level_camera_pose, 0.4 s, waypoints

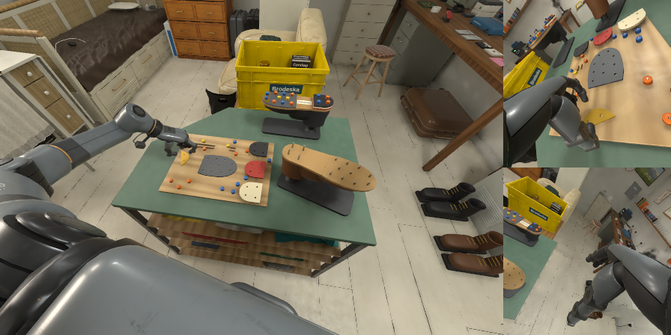R 477 83 229, 0 100 0, 36 0 93, 96, tips 17 -13 122, 29 106 123, 6 107 125, -18 107 121. L -277 591 524, 0 100 0, -94 0 -33, 26, tips 18 -17 108, 27 -76 109, 6 -44 75, -13 -40 67. Base. Head 21 53. Camera 1365, 0 79 61, 100 0 0
R619521307500600500536500593096t500500500i500500500m500500500r500500500 L431648381500600500406500467026t500500500i500500500m500500500r500500500 B500500500 E500500

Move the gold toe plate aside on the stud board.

L431655382500600500405500468026i501500500
